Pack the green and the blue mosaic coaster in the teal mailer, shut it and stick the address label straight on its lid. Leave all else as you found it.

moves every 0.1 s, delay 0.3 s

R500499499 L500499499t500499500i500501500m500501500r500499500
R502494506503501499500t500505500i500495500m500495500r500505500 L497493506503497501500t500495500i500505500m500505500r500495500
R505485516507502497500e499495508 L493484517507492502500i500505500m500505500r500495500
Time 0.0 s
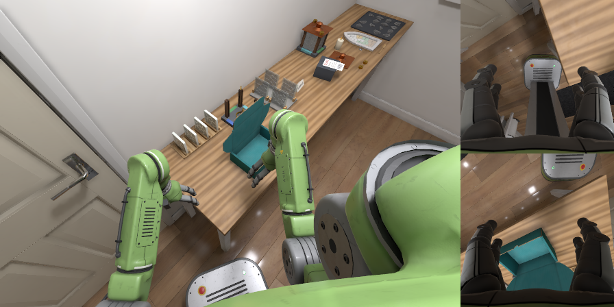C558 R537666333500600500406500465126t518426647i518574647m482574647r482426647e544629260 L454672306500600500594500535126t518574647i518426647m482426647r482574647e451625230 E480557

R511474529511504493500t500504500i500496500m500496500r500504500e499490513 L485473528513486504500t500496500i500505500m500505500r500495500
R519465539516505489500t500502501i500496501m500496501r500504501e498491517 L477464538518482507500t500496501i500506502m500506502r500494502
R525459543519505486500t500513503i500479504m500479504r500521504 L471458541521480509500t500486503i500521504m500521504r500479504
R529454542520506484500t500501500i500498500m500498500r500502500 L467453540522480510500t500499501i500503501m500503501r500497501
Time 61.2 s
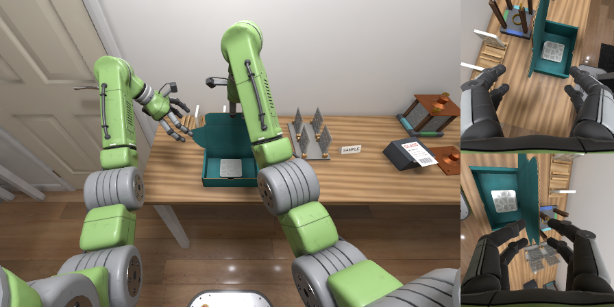C552 R507612382500594534499466594033t518475646i518525646m482525646r482475647e530595299 L460630382557582508514500401103t518559647i518441647m482441646r482559647e440601304 E500552

L502501500501502501500
hold
hold
hold
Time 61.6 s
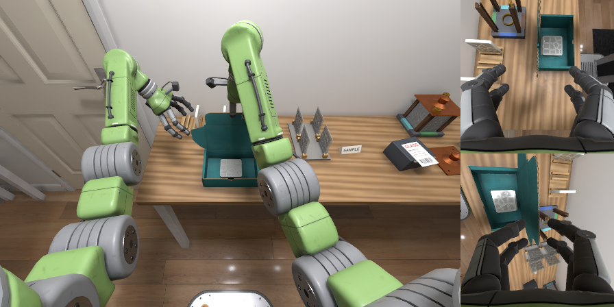C552 R507612381500594534499466594033t518475646i518525646m482525646r482475647e530595298 L460633386556583500500500400103t518559647i518441647m482441646r482559647e439596311 E500552

hold
R502500499
R503500499 L502499498
R502499499
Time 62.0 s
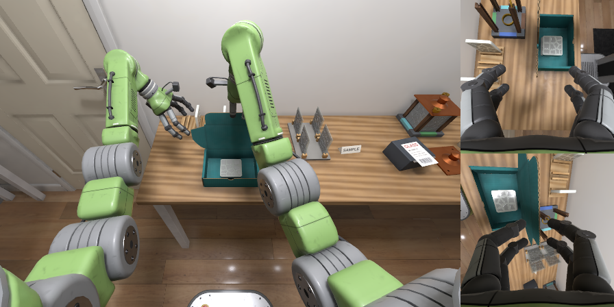C552 R507612382500594534499466594033t518475646i518525646m482525646r482475647e530595299 L460633386556583500501500400103t518559647i518441647m482441646r482559647e439596311 E500552

L502499498
hold
hold
R501507501t500505500i500495500m500495500r500505500e500508505 Le500498502
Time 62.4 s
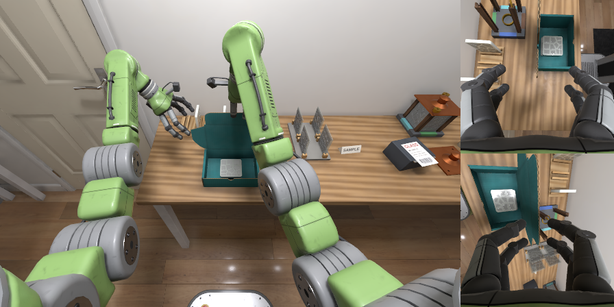C552 R507612382500594534499466594033t518475646i518525646m482525646r482475647e530595299 L460633386556583501501500400103t518559647i518441647m482441646r482559647e439596311 E500552

R501514504
R502517506t500505500m500495500r500505500
R502517507501499500500t500504500i500495500m500495500r500505500
R501518506t500504500m500495500r500505500
R501515504t500504500i500495500m500495500r500505500
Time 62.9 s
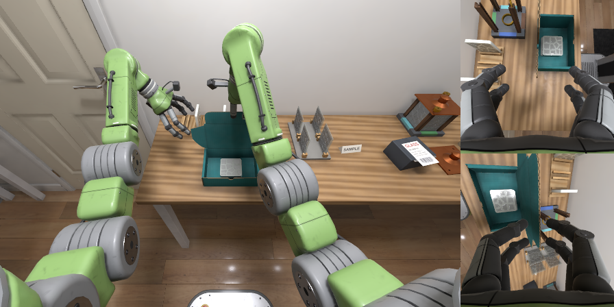C552 R507615383500594534499466594026t518479646i518522646m482521647r482478647e530597300 L460632386556583501501500400103t518559647i518441647m482441646r482559647e440595311 E500552

R501508502t500504500i500495500m500495500r500505500
Rt500504500i500495500m500495500r500505500
Rt500504500i500495500m500495500r500505500
Rt500504500i500495500m500495500r500505500
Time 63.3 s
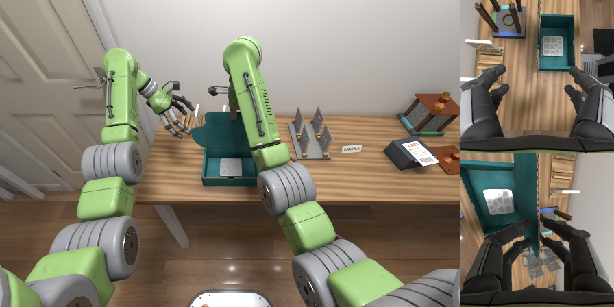C552 R507623386500594534499466594015t518485646i518516646m482515647r482485647e530601300 L460632386556583501501500400103t518559647i518441647m482441646r482559647e440595311 E500552

Rt500504500i500495500m500495500r500506500
Rt500504500i500495500m500495500r500506500
Rt500505500i500495500m500499500r500501499
Rt500503499i500494498m500494497r500507497
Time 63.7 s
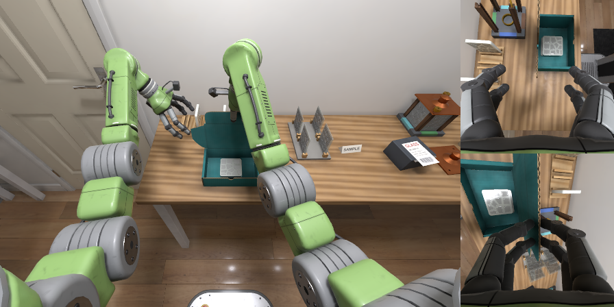C552 R507623386500594535499465594006t518489646i518511647m482510647r482489647e530602301 L460632386556583501501500400103t518559647i518441647m482441646r482559647e440595311 E500552

R501501496503500500500t500508495i500486492m500485492r500515492 Lt500492500i500505500m500506500r500495500
R501502491509500500500t500513492i500478487m500477487r500523488e500506496 Lt500487500i500511500m500512500r500490500e500503503
R501504486515500500500t500514492i500478487m500477487r500523487 Lt500488500i500512500m500513500r500489500
R501507482522499501500r500522488 Li500512500m500513500r500489500
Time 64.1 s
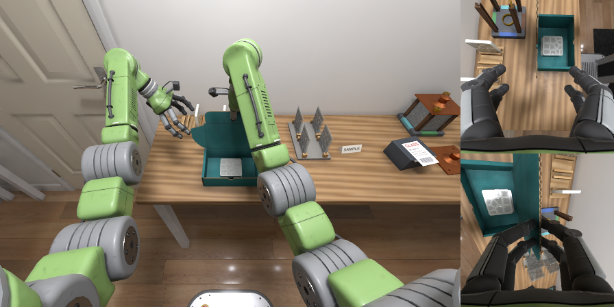C552 R507623386500594535499465594001t518492647i518509648m482509647r482491647e530601301 L460632386556583501501500400103t518559647i518441647m482441646r482559647e440595311 E500552

R501510481525499501500r500521489 Lt500497500i500512500m500513500r500489500
R501514483526500500500t500512494 Lt500497500i500512500m500512500r500489500
R501517487525500500500m500478488 Lt500495500i500512500m500512500r500488500
R501520490524500500500 Lt500493500i500512500m500512500r500488500
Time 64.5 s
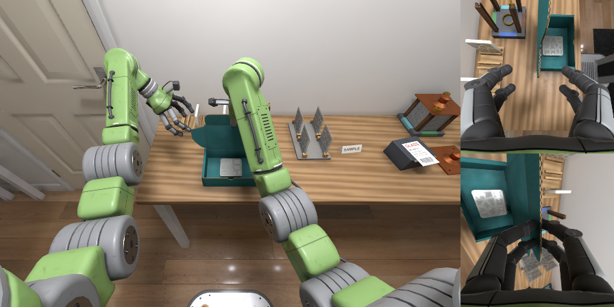C552 R508624381498582558499442582000t518494645i518508646m482508646r482494645e533619284 L460632386556583500501500400075t518546647i518455647m482456646r482546647e439596311 E500552

R501522493523500500500 Lt500490500i500512500m500512500r500488500
R502522495522500499500 Lt500488500i500512500m500510500r500487500
R502522497522500499500 Lt500488500i500505500m500505500r500494500
R502520498522500500500 Lt500487500i500504500m500503500r500495500
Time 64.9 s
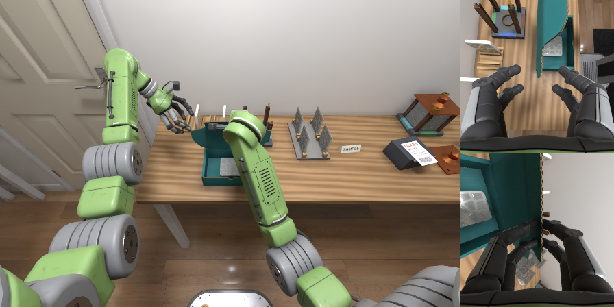C552 R508627378498558581500419558000t518495644i518509646m482509646r482495645e538633270 L460632387556583501501500400057t518541647i518467647m482469646r482534647e439596313 E500552

R502518497520500500500t500512494i500479490m500478489r500521489 Lt500493498i500512497m500512497r500488497
R502516498518500499500 Lt500498500i500502500m500501500r500498500
R502514499516500499500 Lt500496499i500504499m500504499r500495499
R502513499514500500500 Lt500498501i500496501m500495502r500504501
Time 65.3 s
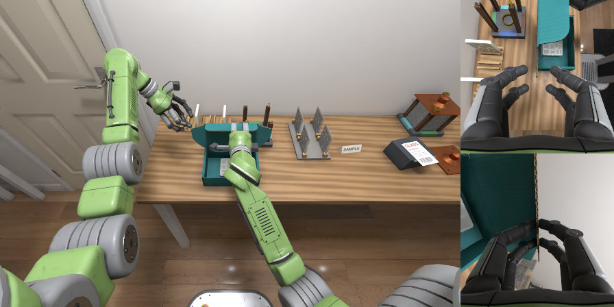C552 R508633376499525597500403525000t518494645i518508645m482508646r482495645e546644251 L461632387556583500501500400030t518524647i518478647m482479646r482523647e440596312 E500552

R502511499510499500500
R501508500
hold
Rt500513493r500522487 Lm500499500
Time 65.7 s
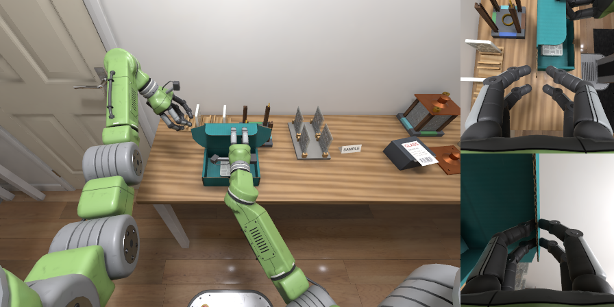C552 R508636376499502600500400502000t518494645i518508646m482508646r482495646e548647247 L461632387556583501501500400023t518520646i518481646m482481646r482519646e440596312 E500552

hold
R502502499497501500500t500507497i500489496m500489496r500512495
R502498499493501500500t500499500i500499500m500499500r500501500
R502494499489500500500i500501500m500501500r500499500
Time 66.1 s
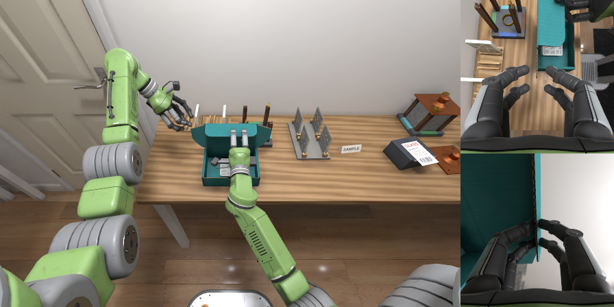C552 R507637376498499600500400499000t518494645i518508646m482508646r482494646e548648247 L460632387556583501501500400025t518521647i518479646m482479647r482521647e439596312 E500552

R502491498486500500500t500499500i500501500m500501500r500499500
R502487495484500500500t500498499i500501499m500501499r500498499
R501484490484500500500t500497500i500502499m500502499r500497499
R501482486485500500500t500491501i500509500m500508500r500489500
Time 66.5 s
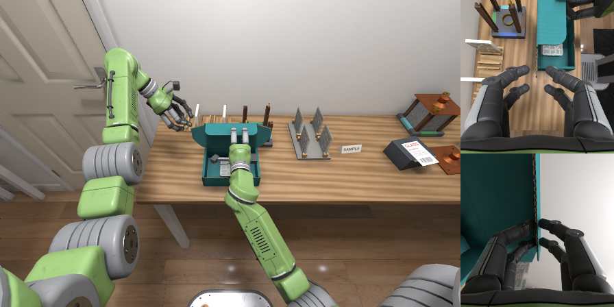C552 R508635375499513599500401513002t518493646i518510647m482511647r482493646e547645248 L461632387556583501501500400025t518521647i518479646m482479647r482521647e440596312 E500552

R501480483485499501500t500489501i500512500m500511500r500488501
R506481486484499502500i500508501r500490501
R514485491483498504500t500495500m500504500
R521490497482498506500
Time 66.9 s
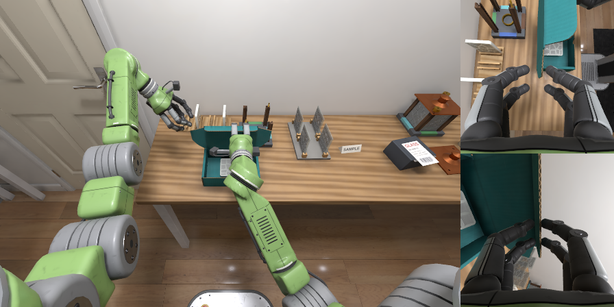C552 R508628369498536593500407536018t518484646i518518646m482517646r482484646e545641252 L460632386556583500501500400025t518521647i518479646m482479647r482521647e439596311 E500552

R525494502482497508500
R528495505482497509500
R529495506482497510500
R530496506482496510500
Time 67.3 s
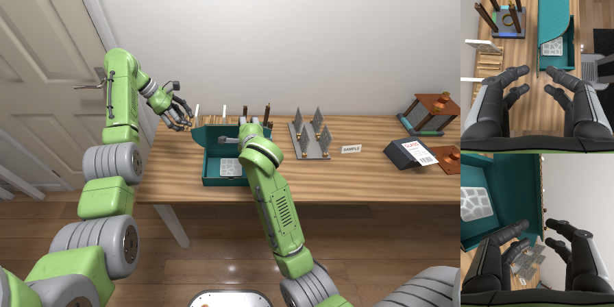C552 R516624368491558581505419559026t518479646i518521647m482521646r482479647e544635260 L460632386556583501501500400025t518521647i518479646m482479647r482521647e439596312 E500552

R530497506482496510500
R529498507481496510500
R526499509481495510500
R522502511482494510500
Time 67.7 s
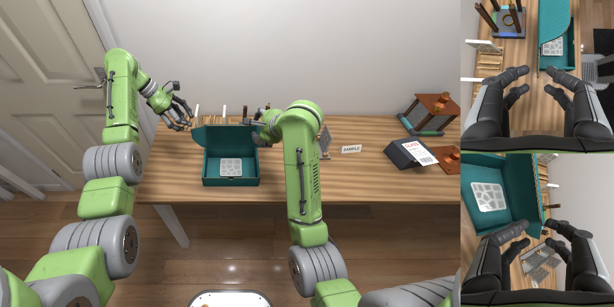C552 R527623370479574565511436576026t518479646i518521647m482521646r482479647e547627269 L460632386556583501501500400025t518521647i518479646m482479647r482521647e439596311 E500552

R518504513483494509500
R515506515484494508500
R511509517485494508500
R508511518486493508500
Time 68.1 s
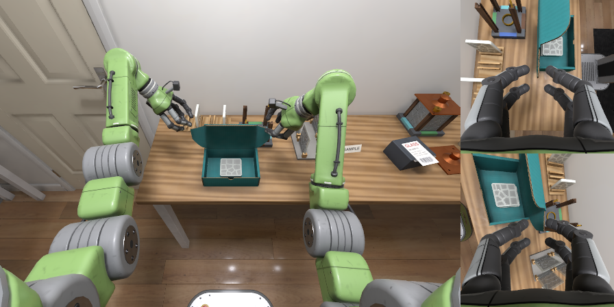C552 R537624374464584540512462592026t518479646i518521647m482521646r482479647e554614282 L460632386556583501501500400025t518521647i518479646m482479647r482521647e439596311 E500552

R506512518486493507500
R505510518487494506500
R504509516489494506500
R502506510493496504500
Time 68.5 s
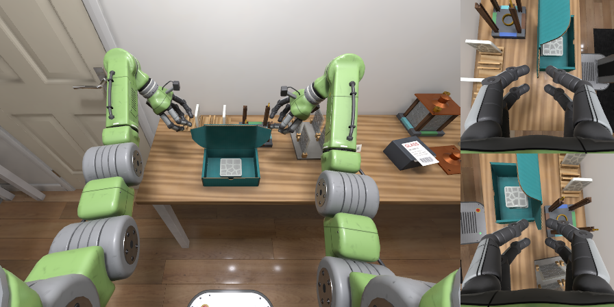C552 R541628382451586515505485599026t518479646i518521647m482521646r482479647e560601297 L460632386556583501501500400025t518521647i518479646m482479647r482521647e439596311 E500552

R501503503
R499501499500500500500
R499499497
hold
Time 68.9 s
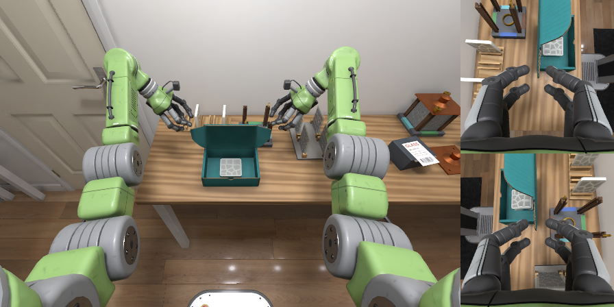C553 R542632387444583498498500600026t518479646i518521647m482521646r482479647e564589311 L460632386556583501501500400025t518521647i518479646m482479647r482521647e439596310 E500552

R497504498t500504501i500494500m500496501r500505500 L503503498t500494500i500504500m500506500r500495500
R492511498501500500500 L507510498
R488517497501501500500t500505500i500494500m500495500r500505500 L511516497t500494500i500504500m500506500r500495500
R486519496501501500500t500506500i500494500m500494500r500505500 L514519497501500500500t500494500i500504500m500506500r500495500
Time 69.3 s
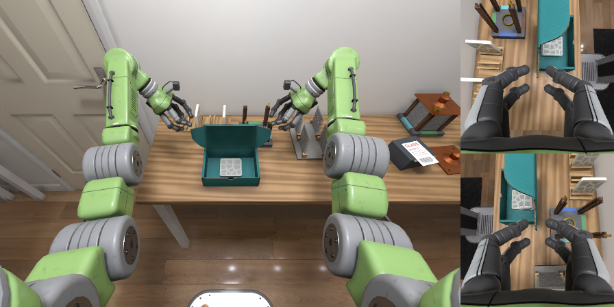C552 R542632387444583499498500600026t518479646i518521647m482521646r482479647e564588312 L460632386556583501501500400025t518520647i518480646m482479647r482521647e439596311 E500552

R486519496t500506500i500494500m500494500r500505500 L514520496t500494500i500504500m500506500r500495500
R487518496501500500500t500505500i500494500m500494500r500505500 L512518496501500500500t500494500i500504500m500506500r500495500
R491513496t500506500i500494500m500494500r500506500 L509513497t500494500i500505500m500506499r500495500
R495506497501500500500t500506500i500494500m500494500r500506500 Lt500495499i500505500m500506499r500495500
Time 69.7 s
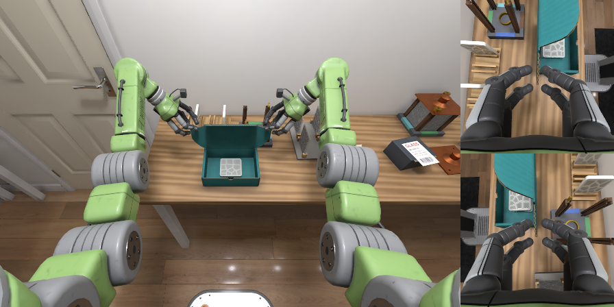C552 R537640387444583500499499600011t518486647i518514647m482515647r482486647e562594310 L466639385556583501501501400011t518512647i518485646m482486647r482514647e441601309 E500552

Rt500506500i500495500m500494500r500506500 Lt500499499i500505500m500501499r500495500
Rt500503498i500494497m500495498r500505498 Li500505500r500495500
Rt500509495i500485492m500487493r500512493 L500500499t500496498i500504498m500505498r500496498
Rt500514492i500477487m500479488r500520489 Lt500489496i500512494m500515494r500488494
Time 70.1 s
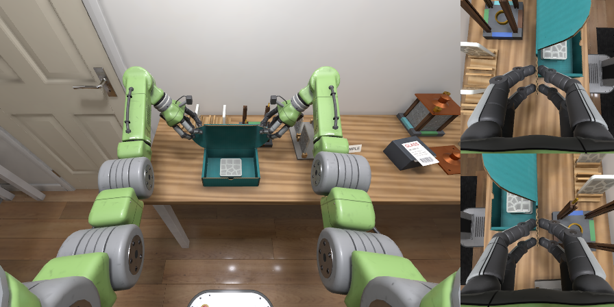C552 R534644386444583501499498600000t518493648i518509648m482509648r482492647e560599308 L468644385556583501501501400001t518507647i518490647m482492647r482508647e443605308 E500552

R500499499t500516492i500476487m500478488r500521488 Lt500484493i500519490m500523489r500481490
Rt500515492i500477487 Lt500483491i500521489m500524487r500479488
Lm500523488
R500498498500502500500 L500499497501499500500
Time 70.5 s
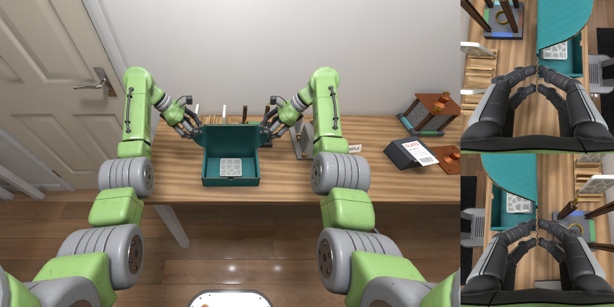C552 R534644386444583501499498600000t518494646i518507647m482507646r482493646e560599308 L469644385556583501501501400000t518506647i518492646m482493646r482507646e443605308 E500552

R500499495500508500500 L500499495501492500500
R500499493500515500500 L500499493500485500500
R499498490500520500500 L500499491500480499500
R499499490500522501500 L501499490500477499500
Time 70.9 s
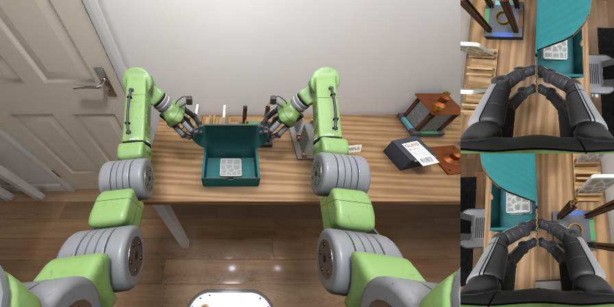C553 R534644385444583504504498600000t518494646i518507646m482507646r482493646e560601306 L469644385556583505506502400000t518505646i518492646m482493646r482506646e444607306 E500552

R497499490500524501500 L502499490500475500500
R496499490500527500500 L504499490500473500500
R495499490501529501500 L505499489500471499500
R494500489501530501500 L506500489501470498500
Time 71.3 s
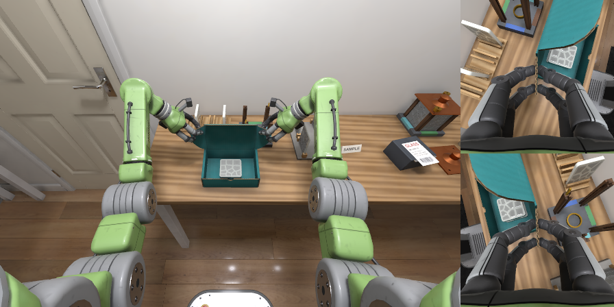C552 R533644383447582519531498595000t518493646i518506646m482507646r482494646e558608297 L469644382553583520533502406000t519505646i518492646m482493646r482506646e445615298 E500552

R492501488502531501500 L507500488503469498500
R491501488504532502500e487522465 L509501488504468498500e507511480
R491503488506532503500 L510503488506468498500
R490504487508532503500i500478488r500519490 L510504487508468497500
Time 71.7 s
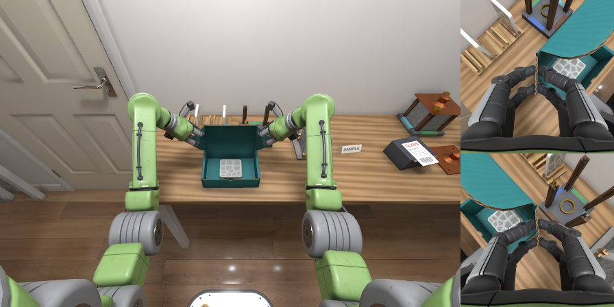C552 R531645379462582544573497568000t518493646i518506646m482507646r482494645e552618278 L471644379537581545574502433000t518505646i518492646m482493646r482506646e451626281 E500552

R489506487509531504500 L510505486510469496500
R490507487511529505500 L510506486512471495500
R492508487513523505500 L508508487513477495500
R494509488514517505500 L506509487514483496500
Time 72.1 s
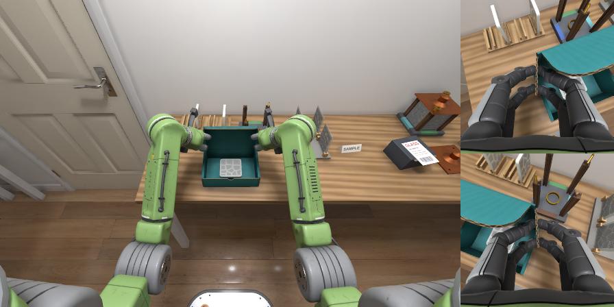C552 R528645376482575563595495532000t518493646i518506646m482507646r482494645e549625267 L474645375517576563595504470000t518505646i518492646m482493646r482506646e455632269 E500552

R497511488515511504500 L504510488515489497500
R498512488516507502500 L502511488516493497500
R499512489515504501500 L501512488515496498500t500484492r500481490
R500512490514502501500 L500512490515499500500
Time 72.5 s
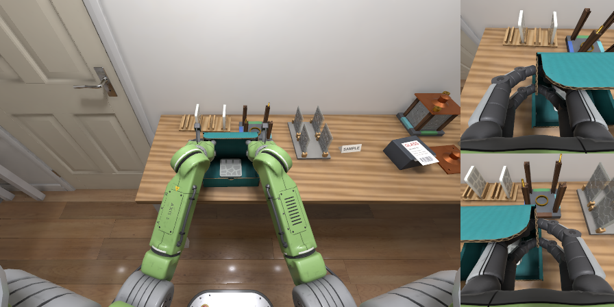C552 R525648370500558581600501499000t518493646i518506646m482507646r482494645e549633249 L477648370498559581600500502000t518505646i518492646m482493646r482506646e456640251 E500552

R500512491513500500500 L500512491514500500500
R501511492513500500500 L499511492512500500500
R501510494511500500500 L499510494511500500500
R500509495509500500500 L500509495509500500500
